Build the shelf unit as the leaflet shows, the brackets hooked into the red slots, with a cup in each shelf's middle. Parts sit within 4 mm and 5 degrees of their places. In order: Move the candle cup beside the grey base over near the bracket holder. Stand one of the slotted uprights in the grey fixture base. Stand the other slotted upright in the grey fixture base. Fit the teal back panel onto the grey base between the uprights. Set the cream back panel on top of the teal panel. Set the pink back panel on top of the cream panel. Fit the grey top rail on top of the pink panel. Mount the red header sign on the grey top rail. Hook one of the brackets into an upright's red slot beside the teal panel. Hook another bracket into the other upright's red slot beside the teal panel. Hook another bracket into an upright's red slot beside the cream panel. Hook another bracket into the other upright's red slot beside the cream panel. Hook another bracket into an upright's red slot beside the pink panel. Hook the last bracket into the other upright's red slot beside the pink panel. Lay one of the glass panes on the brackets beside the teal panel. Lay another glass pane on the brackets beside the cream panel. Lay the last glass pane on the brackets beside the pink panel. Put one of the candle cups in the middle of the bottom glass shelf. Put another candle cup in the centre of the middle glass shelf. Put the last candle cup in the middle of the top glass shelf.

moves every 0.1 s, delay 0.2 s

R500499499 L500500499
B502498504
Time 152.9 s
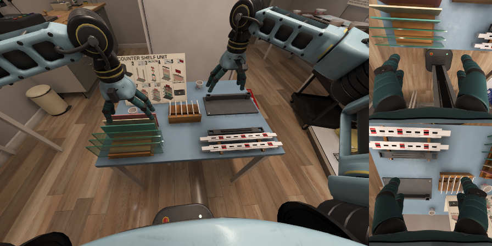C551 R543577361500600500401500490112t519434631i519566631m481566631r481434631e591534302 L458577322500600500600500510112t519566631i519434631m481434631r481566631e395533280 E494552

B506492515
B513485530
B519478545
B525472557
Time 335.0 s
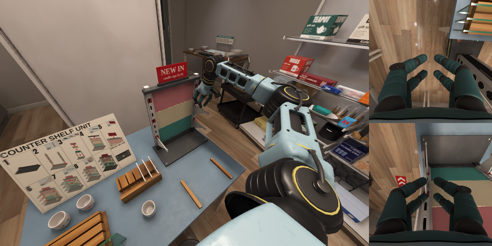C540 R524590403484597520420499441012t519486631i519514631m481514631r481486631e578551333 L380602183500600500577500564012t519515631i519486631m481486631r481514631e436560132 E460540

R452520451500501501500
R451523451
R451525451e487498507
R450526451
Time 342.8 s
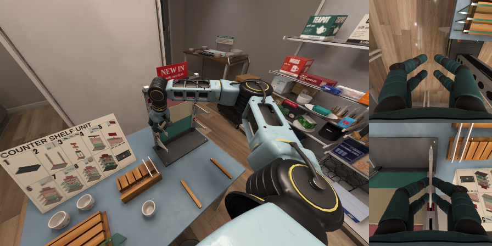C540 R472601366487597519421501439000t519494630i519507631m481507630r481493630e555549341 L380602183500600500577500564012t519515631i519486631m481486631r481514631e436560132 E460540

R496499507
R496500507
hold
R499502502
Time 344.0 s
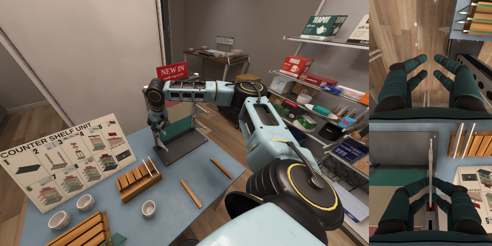C540 R469604369486597520421501439000t519494630i519507630m481507630r481493630e552550342 L380602183500600500577500564012t519515631i519486631m481486631r481514631e436560132 E460540

hold
Rt500515492i500475485m500476486r500524485
Rt500505498i500491496m500491496r500509496
Rt500499500i500501500m500501500r500499500
Rt500497500i500503500m500503500r500497500
Rt500496500i500504500m500505500r500496500
hold
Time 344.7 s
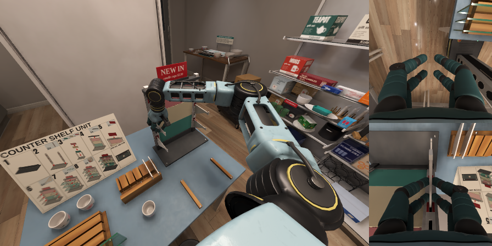C540 R469604369486597520421501439001t519492631i519509631m481509631r481491631e552550342 L380602183500600500577500564012t519515631i519486631m481486631r481514631e436560132 E460540

Ri500503500
Rt500498500m500502500r500498500
R502498499t500498500i500502500r500498500
R502492498t500498500m500501500
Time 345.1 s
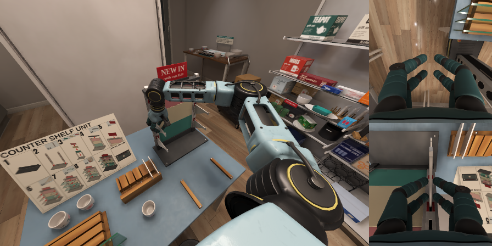C540 R469604369486597520421501439008t519489630i519512631m481512631r481488631e552550342 L380602183500600500577500564012t519515631i519486631m481486631r481514631e436560132 E460540

R503485497m500501500
R505475495r500499500
R505467492
R502463485502500500500e503484497
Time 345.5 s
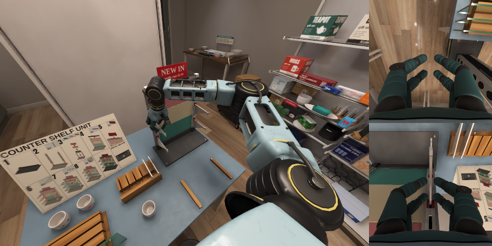C540 R470601368486597520421501439011t519487630i519514631m481514631r481487631e552549342 L380602183500600500577500564012t519515631i519486631m481486631r481514631e436560132 E460540

R496466476504500500500
R486483465504501500500
R477502457504501500500
R472522456502501500500
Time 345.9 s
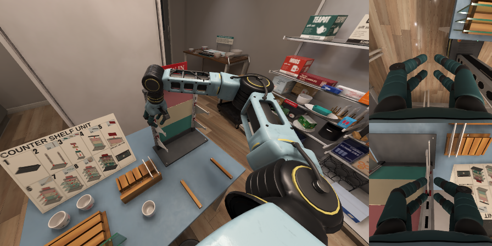C540 R469590363486596523421502439011t519486630i519514631m481514631r481486631e553545341 L380602183500600500577500564012t519515631i519486631m481486631r481514631e436560132 E460540

R472536458
R475546463499501501500
R480552469e476516502
R485557475498500501500e478517501
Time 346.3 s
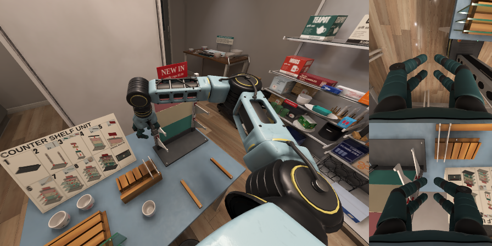C540 R460597349487596526420505440011t519486630i519514631m481514631r481486631e546544342 L380602183500600500577500564012t519515631i519486631m481486631r481514631e436560132 E460540

R489560480497500501500
R492563485
R495563489497500502500
R498556492
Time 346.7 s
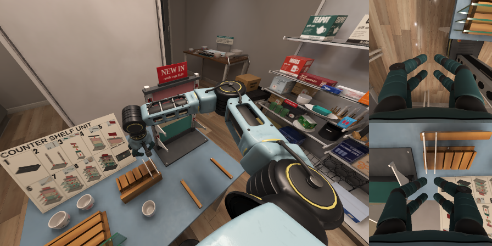C540 R455616341486596523419503441011t519486630i519514631m481514631r481486631e538550342 L380602183500600500577500564012t519515631i519486631m481486631r481514631e436560132 E460540

R500545495
R502528498
R502514499
hold
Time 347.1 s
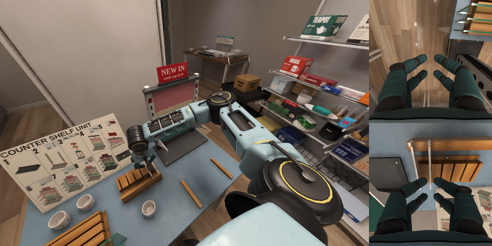C540 R453634338485597521419501441011t519486630i519514631m481514631r481486631e534559342 L380602183500600500577500564012t519515631i519486631m481486631r481514631e436560132 E460540

hold
hold
hold
R502505500499500500500
R502512500
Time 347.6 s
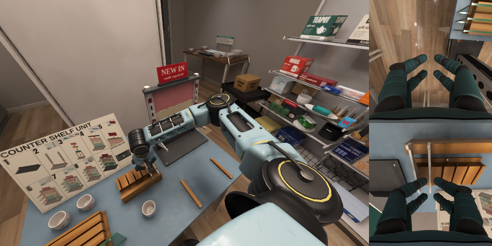C540 R453636338485596521419500441011t519486630i519514631m481514631r481486631e534560342 L380602183500600500577500564012t519515631i519486631m481486631r481514631e436560132 E460540

R502521500
R501525500500499500500e494510498
R501524500e493508498
R501520500
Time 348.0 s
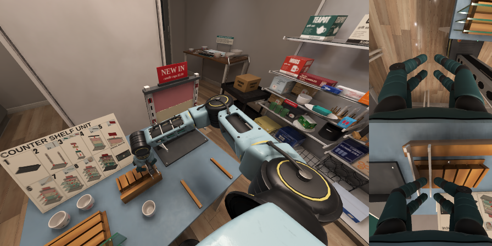C540 R453640338485597520419500441011t519486630i519514631m481514631r481486631e533562342 L380602183500600500577500564012t519515631i519486631m481486631r481514631e436560132 E460540

hold
R502506500t500499501
Rt500497501
Rt500502501i500495500m500496500r500504500
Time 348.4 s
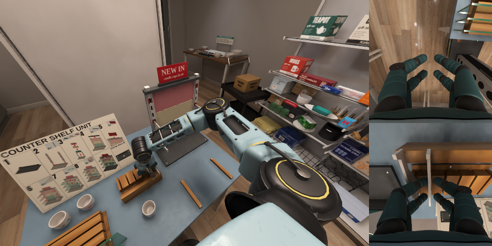C540 R453646338485597521420500440010t519488630i519514631m481514631r481486631e532565342 L380602183500600500577500564012t519515631i519486631m481486631r481514631e436560133 E460540

Rt500503501
Rm500496500
Rt500503501i500495500m500496500r500504500
Rt500499500i500500499m500496500r500504500
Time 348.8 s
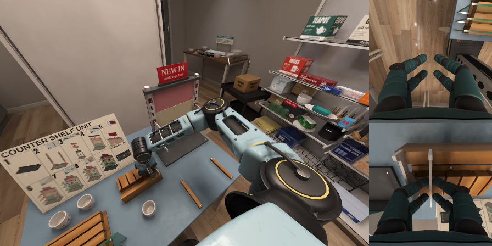C540 R454647339485597521420500440003t519492630i519511631m481511631r481489631e532565341 L381602183500600500577500564012t519515631i519486631m481486631r481514631e436560133 E460540

Rt500498500i500500499m500495500
Rm500501500
Rt500508497i500486495m500488495r500511495
Rt500517492i500474487m500476486r500523487
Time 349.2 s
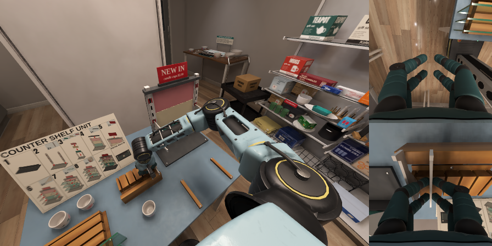C540 R453647338485597521420500440002t519492631i519510631m481509632r481491631e532565341 L380602183500600500577500564012t519515631i519486631m481486631r481514631e436560132 E460540

Rt500522488i500467479m500467478r500531479
R501499500
R501493500
R501485500
R501471500
